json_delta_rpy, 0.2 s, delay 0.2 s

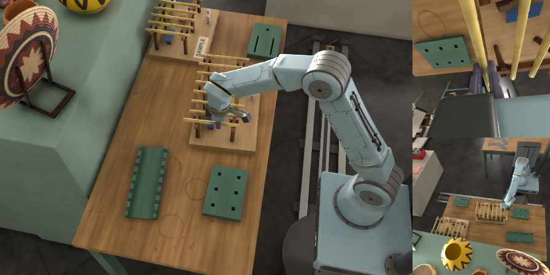R 560 -145 190, 1 0 -100, 7 -100 0, 11. Base. Camera 453 585 1294, 11 -52 -85, -98 -19 0

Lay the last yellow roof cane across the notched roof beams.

{"arm": {"position": {"x": -1.3, "y": -1.8, "z": -3.4}, "grip": 0.00}}
